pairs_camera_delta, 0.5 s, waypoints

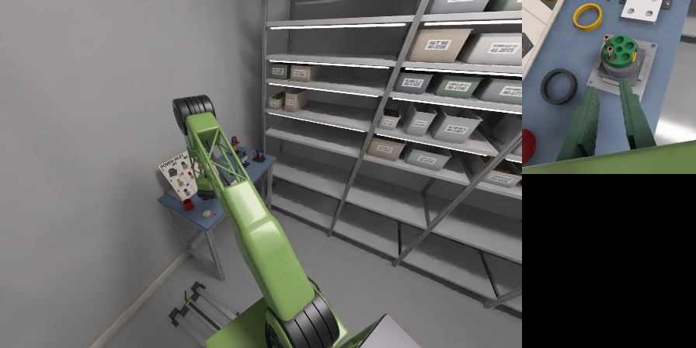R -294 125 1210, 0 13 99, 100 0 0, 25. Base. Camera 939, 0 -79 -61

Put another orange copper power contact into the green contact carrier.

position x=-16 y=+95 z=-49 rotation rx=-1.4 ry=-4.0 rz=-3.0 | base forward=+0 left=+0 turn_left=+0.0
